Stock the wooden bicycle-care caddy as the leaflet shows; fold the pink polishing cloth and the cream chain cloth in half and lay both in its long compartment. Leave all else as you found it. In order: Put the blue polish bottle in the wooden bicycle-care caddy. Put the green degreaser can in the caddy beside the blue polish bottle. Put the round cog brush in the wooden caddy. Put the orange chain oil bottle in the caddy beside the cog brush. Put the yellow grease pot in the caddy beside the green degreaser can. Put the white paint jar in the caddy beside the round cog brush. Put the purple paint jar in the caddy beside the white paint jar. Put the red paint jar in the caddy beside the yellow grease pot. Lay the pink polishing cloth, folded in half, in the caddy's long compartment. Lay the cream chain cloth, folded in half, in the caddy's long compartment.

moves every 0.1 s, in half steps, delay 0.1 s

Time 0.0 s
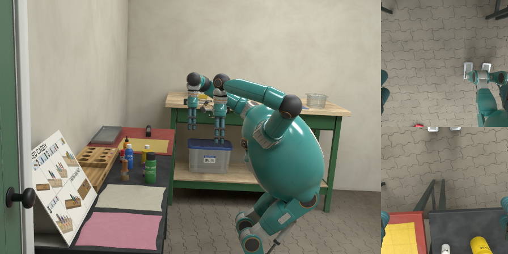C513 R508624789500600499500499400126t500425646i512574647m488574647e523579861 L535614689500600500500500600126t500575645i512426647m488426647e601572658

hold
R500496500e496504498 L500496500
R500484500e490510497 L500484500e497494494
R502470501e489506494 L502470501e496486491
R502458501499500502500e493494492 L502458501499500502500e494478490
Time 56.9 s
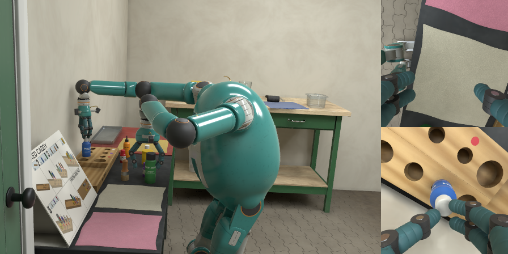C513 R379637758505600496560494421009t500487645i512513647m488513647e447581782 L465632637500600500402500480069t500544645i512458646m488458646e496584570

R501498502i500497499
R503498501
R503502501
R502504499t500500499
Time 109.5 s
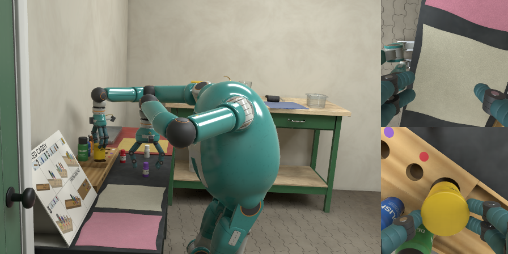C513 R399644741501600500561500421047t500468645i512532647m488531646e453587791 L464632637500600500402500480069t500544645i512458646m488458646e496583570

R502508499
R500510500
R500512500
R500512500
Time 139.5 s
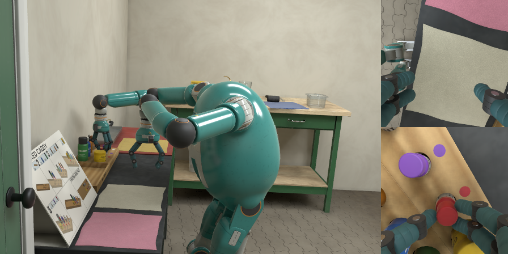C513 R400654758504600502587497450019t500482645i512521646m488516646e459591798 L464632637500600500402500480069t500544645i512458646m488458646e496583570

Ri500502500
Rm500504500
hold
hold
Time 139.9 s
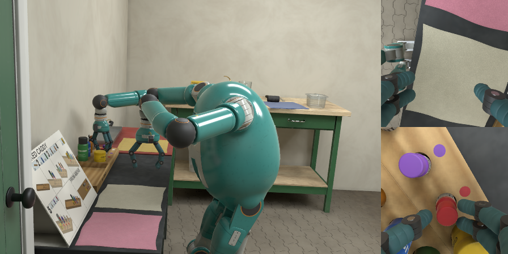C513 R400654758504600502587497450029t500477645i512523646m488522646e458591798 L464632637500600500402500480069t500544645i512458646m488458646e496583570

R501482497500502500500
R502458496500504500500t500497500i500502500m500503500
R516444484500522500500t500489500i500510500m500511500
R534444467499546498500t500481500i500518500m500519500
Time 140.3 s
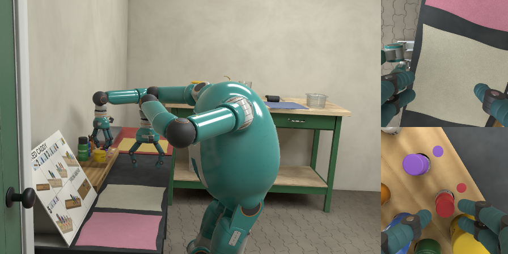C513 R401647756504600501583497444036t500473645i512526646m488526646e459588799 L464632637500600500402500480069t500544645i512458646m488458646e496583570

R545458453502564499500t500483500i500517500m500517500
R549480446502570499500t500490500i500511500
R550496443499574498500
R551498445499574498500
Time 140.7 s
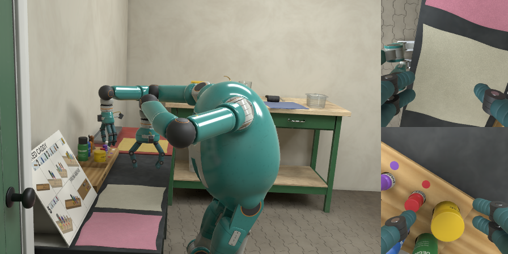C513 R410641746504600500552498415067t500457645i512541647m488542646e459587800 L464632637500600500402500480069t500544645i512458646m488458646e496583570

R551498445500574500500
R551498445500576500500
R551498445500576500500e491506489
R550498443500574500500e488506484
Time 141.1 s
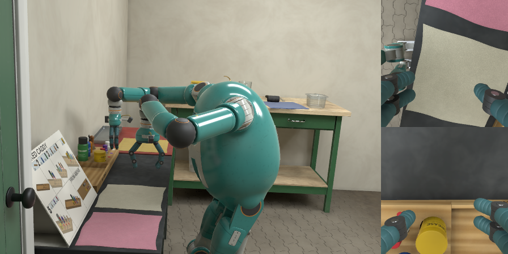C513 R421641734503600497499497400068t500457645i512542647m488542646e458590798 L464632637500600500402500480069t500544645i512458646m488458646e496583570

R550500443500574500500e487510478
R550498443500576500500
R551498445502576499500
R551498445502574499500
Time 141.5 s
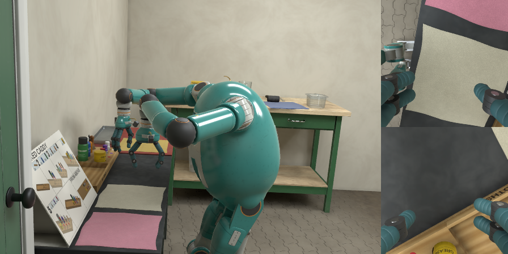C513 R434640720501600497440498420068t500457645i512542647m488543646e454592792 L464632637500600500402500480069t500544645i512458646m488458646e496583570

R550498443503574501500e477510456
R550500443503574501500e473494453
R550498443502574499500e475494450
R548498444500572500500e474488448
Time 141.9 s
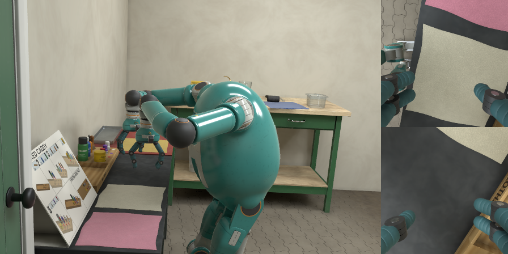C513 R445640708500600499407499463068t500457645i512542647m488543646e449593781 L464632637500600500402500480069t500544645i512458646m488458646e496583570

R541498455500560500500e478484455
R530500469502544499500e486494464
R515498482500524500500
hold
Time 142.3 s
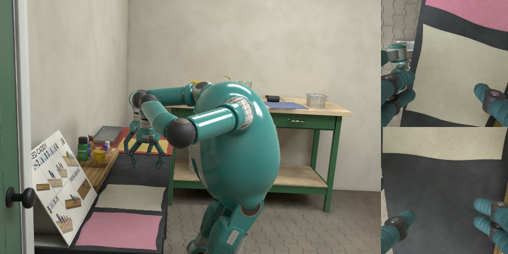C513 R451639700499600500400499495068t500457645i512542647m488543646e446591773 L464632636499600500402499480069t500544645i512458646m488458646e496583570

R500502500500502500500
hold
hold
hold
B502503499
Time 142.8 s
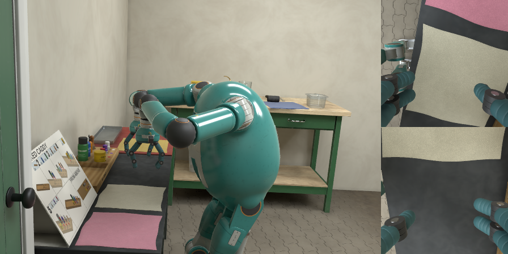C513 R451640700499600500400499496068t500457645i512542647m488543646e446591773 L464632637500600500402500480069t500544645i512458646m488458646e496583570

B507509496
B514517493
B519524491
B522529489
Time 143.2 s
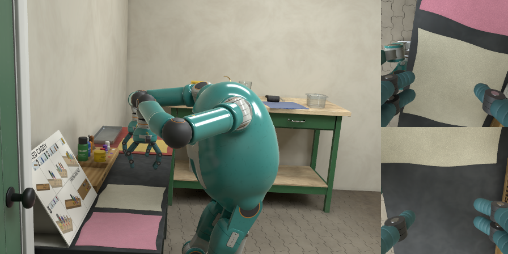C513 R449639696499600500400499497068t500457645i512542647m488543646e444591770 L461632633499600500402499481069t500544645i512458646m488458646e492583566

B524531488
B523530489
B520526490
B515519492
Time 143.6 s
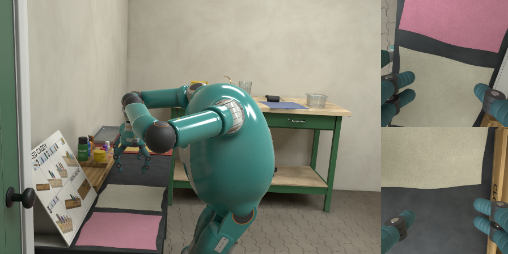C513 R440640683499600500400499501068t500457645i512542647m488543646e439591756 L450632619500600500401500485069t500544645i512458646m488458646e478583551

R502500503 B509511495
hold
hold
hold
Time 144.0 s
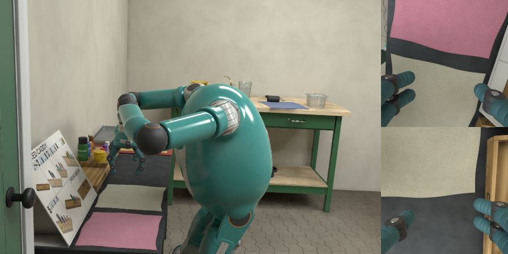C513 R439640681499600500400499502068t500457645i512542647m488543646e438591754 L448632617500600500401500486069t500544645i512458646m488458646e476583548

hold
hold
hold
hold
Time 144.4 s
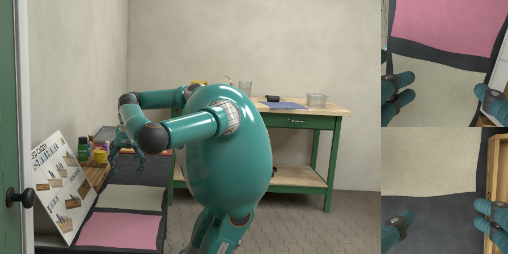C513 R439640681499600500400499502068t500457645i512542647m488543646e438591754 L448632617500600500401500486069t500544645i512458646m488458646e476583548

hold
E510502
E533507
E566513
E599519
E626523
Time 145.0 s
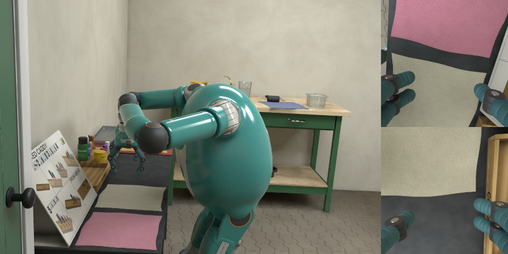C513 R439640681499600500400499502068t500457645i512542647m488543646e438591754 L448632617500600500401500486069t500544645i512458646m488458646e476583548

E642526
E647527
E639526
E619523
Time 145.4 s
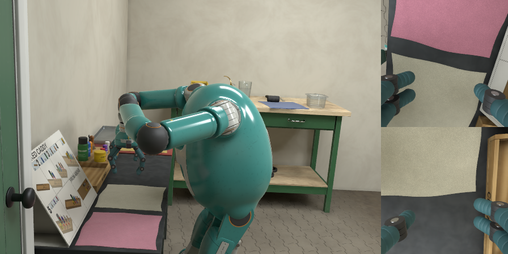C513 R439640681499600500400499502068t500457645i512542647m488543646e438591754 L448632617500600500401500486069t500544645i512458646m488458646e476583548

E589517
E553510
hold
hold
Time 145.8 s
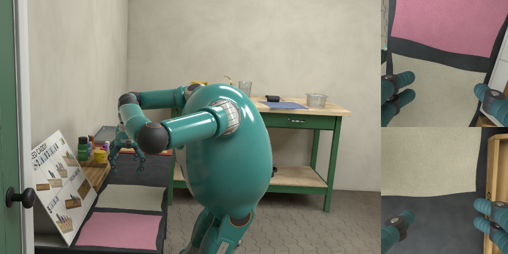C513 R439640681499600500400499502068t500457645i512542647m488543646e438591754 L448632617500600500401500486069t500544645i512458646m488458646e476583548

hold
hold
hold
hold
R503504473 L501506477500502500500
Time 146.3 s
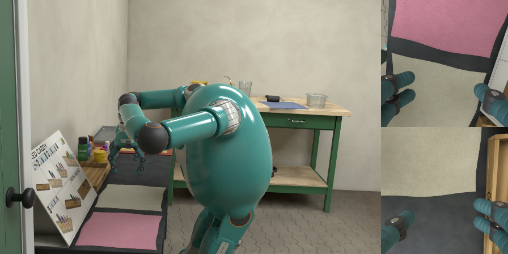C513 R439640681499600500400499502068t500457645i512542647m488543646e438591754 L448632617500600500401500486069t500544645i512458646m488458646e476583548

R508508443 L500514448500504500500
R512510415 L502522420500504500500
R515510400 L501526406500506500500
R516512394 L502526401500508500500
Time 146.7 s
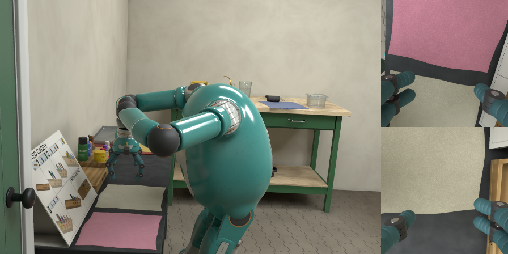C513 R441641667499600500400499502068t500457645i512542647m488543646e435593743 L449636604500600500401500489069t500544645i512458646m488458646e484583541

R517514392 L500526400500508500500
R514512393 L500528400500506500500
R516512394 L501528398500506500500
R517512392 L501528398500506500500
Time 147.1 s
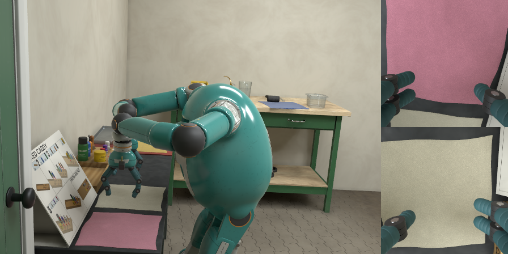C513 R444644644499600501400499502068t500457645i512542647m488543646e433595719 L449642582500600500400500494069t500544645i512458646m488458646e501579532

R517514392498500499500 L502526401500506500500
R514514393 L501526403499508502500
R514512393 L500526407499508502500
R516512394e545484401 L502520427
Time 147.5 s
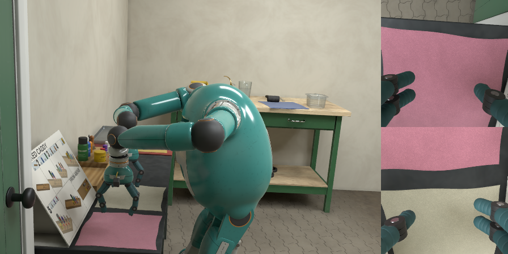C513 R447647620500600501400500502068t500457645i512542647m488543646e439595696 L449647561500600500400500499069t500544645i512458646m488458646e514574529

R515512400e552482405 L502512453500502500500
R512510422e548486426 L501506477
R508506448498498499500
R502502475
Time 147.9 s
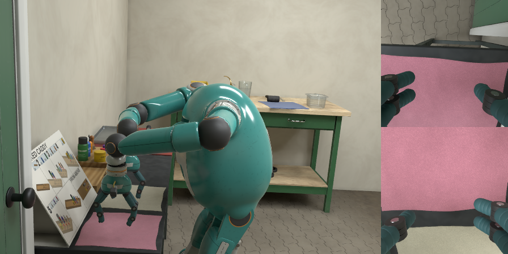C513 R450649601500600501400500502068t500457645i512542647m488543646e450592677 L450650551500600500400500501069t500544645i512458646m488458646e518572528

R500500493 L499500502
R500500500
hold
R501504503 L499504502
R498526511499502502500 L499524509500502500500
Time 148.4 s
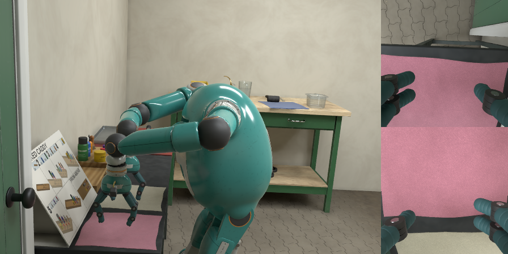C513 R450650599500600500400500501068t500457645i512542647m488543646e452591673 L450650551500600500400500501069t500544645i512458646m488458646e518572528

R494548520 L499544513
R492564523500502500500 L497558515500502500500e482526502
R495566523500502500500 L497560515500502500500
R497558515 L499552509
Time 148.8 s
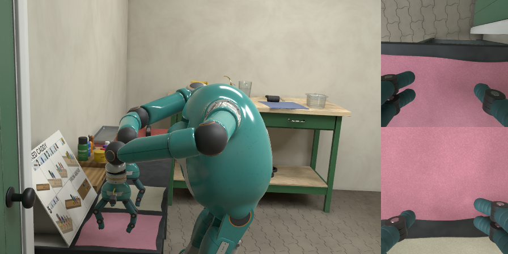C513 R449659603500600500400500502068t500457645i512542647m488543646e451597677 L449658554500600500400500502069t500544645i512458646m488458646e516577528

R498544506 L501540503
R500522500 L500522500
R501506498
hold
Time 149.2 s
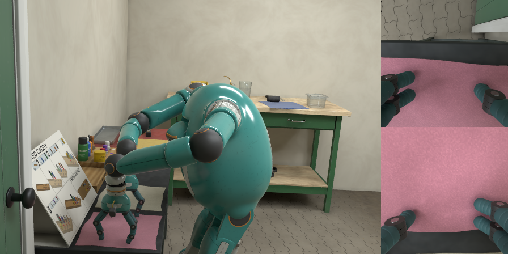C513 R449668605500600500400500503068t500457645i512542647m488543646e451602679 L449667555500600500400500503069t500544645i512458646m488458646e514582529

hold
R500502500 L500502500
R500506500 L500506500
R500508500 L500508500
R500510500 L500508500
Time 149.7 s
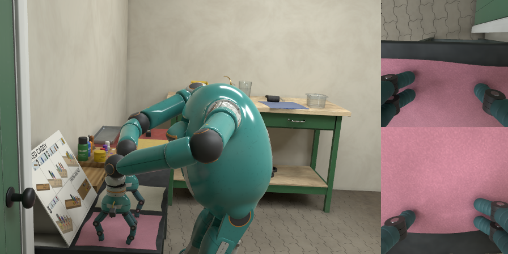C513 R449668605500600500400500503069t500457645i512542646m488542646e452602679 L449667555500600500400500503069t500544645i512458646m488458646e513582529

L500508500
L500510500
Rm500500501 Lt500500501i500500501
Rt500499501
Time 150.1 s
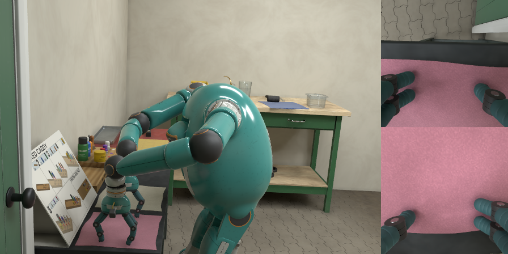C513 R449668605499600499400500503069t500457645i512542646m488543646e452602679 L449668555501600500400501503069t500544645i512457646m488457646e513583529

Lm500500501
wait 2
Ri500500501
R500508500t500498500 L500508500500500500500
L500506500
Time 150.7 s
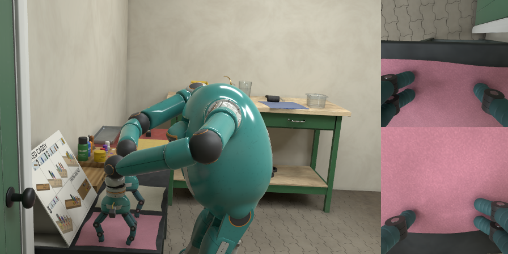C513 R449668605500600499400500503068t500457646i512542647m488543647e452602679 L449668555501600499400501503069t500543646i512457646m488457647e513583529

R500506500 Lt500501500
R497506501t500508500i500492500m500492500 Lt500492500i500509500m500508500
Rt500512500i500488500m500488500 L497506501t500488500i500512500m500512500
R494508501 L496506500
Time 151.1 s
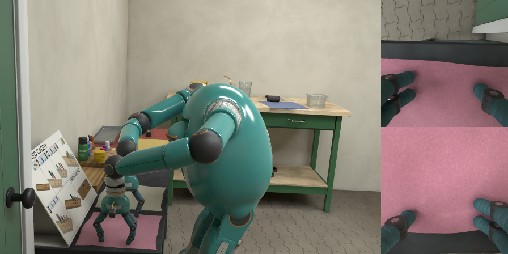C513 R449668605499600499400499503066t500458646i512541647m488541647e452602679 L449668555501600499400501503066t500542646i512458647m488459647e513583529

R493508500t500498500i500488500m500488500 L493508500t500502500i500499500m500512500
R493508500i500487499m500488499 L493508500i500497500m500512500
R494508501i500487499m500487499 L493508500m500509500
R497510501i500498500m500487500 L491506499t500485497i500511498m500511497
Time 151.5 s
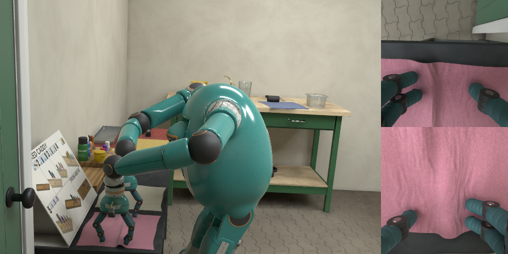C513 R448668605499600499400499503055t500458646i512531647m488530647e452602679 L448668555502600499400502503058t500538646i512461647m488466647e512583529

R497508501i500501500m500488500 L490506501t500470492i500522496m500521494
R497508501t500515498i500490498m500492498 L490506501t500462486i500529493m500528491
R497508501t500529494i500479494m500483494 L493504500t500470487i500527493m500524492
R497508501t500539487i500471489m500475489 L494504498t500481492i500522493m500519494
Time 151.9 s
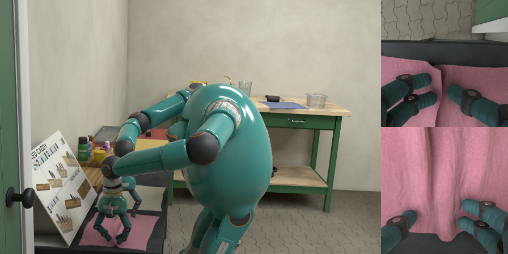C513 R447668605499600500400499503044t500463645i512525646m488522646e451602679 L447668555501600500400501503004t500506636i512483642m488488641e511584530

R492506502t500534487i500475491m500476490 L494500498t500516512i500492506m500490507
Rt500521491i500481494m500481493 L494500501t500515510i500492505m500492505
Rt500513495i500487497m500486496 Lt500501503i500504500m500503500
R500502500t500513496m500486496 Lt500483491i500514495m500514494
